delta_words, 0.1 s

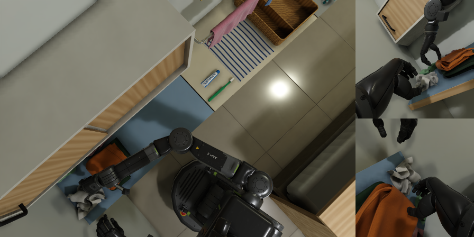R -378 1098 -148, -32 91 26, -67 -2 -74, 44, tips 14 17 124, 21 76 126, 4 76 126, -13 77 122, -28 79 109. L -308 1095 -323, -54 65 54, 49 76 -43, 34, tips 14 -22 124, 21 -71 125, 4 -71 126, -13 -72 121, -28 -74 109. Base. Camera 1179, 0 99 12, 100 0 0

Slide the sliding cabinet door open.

R right 6 up 17 tipnear 3 cw 3 tipleft 1 open 1t500500500i500500500m500500500r500500500l500500500 L right 0 close 1t500500500i500501500m500501500l500501500 B500500500
